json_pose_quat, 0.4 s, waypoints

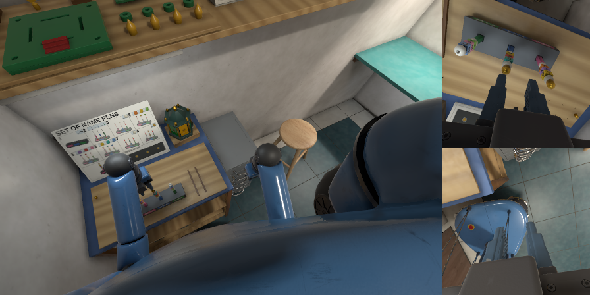R 311 -250 198, 10 0 -100, 0 -100 0, 28. L 416 176 193, -1 -1 -100, -25 97 -1, 28. Base. Camera 92 -24 927, 47 -18 -87, -35 -94 0
{"right": {"position": [0.311, -0.250, 0.198], "rotation": [0.000, -0.999, 0.001, -0.049], "gripper": 0.028}, "left": {"position": [0.416, 0.176, 0.193], "rotation": [0.003, 0.125, -0.992, 0.003], "gripper": 0.028}, "base": [0.000, 0.000, 0.000]}

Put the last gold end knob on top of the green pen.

{"right": {"position": [0.312, -0.250, 0.198], "rotation": [0.000, -0.999, -0.003, -0.049]}, "left": {"position": [0.437, 0.232, 0.203], "rotation": [0.001, 0.417, -0.909, 0.003]}}
